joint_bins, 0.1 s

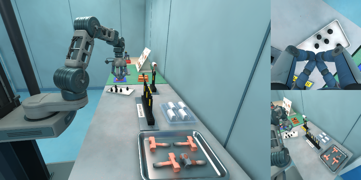R joints 1 -60 26 87 0 67 -13, 443 360 127, -1 0 -100, 30 95 0, 8, tips 0 -15 153, 12 0 151, 0 12 151, -12 0 151. Torso joints 535. Base. Camera 446 -592 435, 11 91 -40, 99 -12 0

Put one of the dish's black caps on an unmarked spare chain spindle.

128 128 130 130 128 124 128 45 128 128 128 128 128 128 128 128 128 128 128 128 128 128 128 128
